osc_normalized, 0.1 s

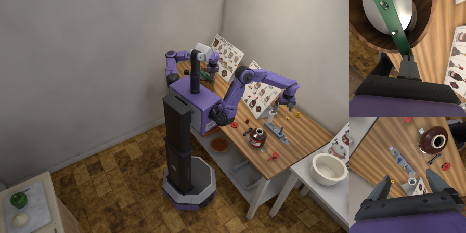R 470 -421 1094, 0 0 -100, -76 64 0, 94. L 464 220 1007, 0 -1 -100, 73 -69 0, 3. Base. Camera -828 -895 2335, 42 54 -73, 76 -65 -4

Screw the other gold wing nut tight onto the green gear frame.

[0.000, 0.000, 0.000, 0.000, 0.000, 0.000, -1.00, 0.004, 0.004, 0.000, 0.000, 0.000, -0.054, 1.00, 0.000, 0.000, 0.000]
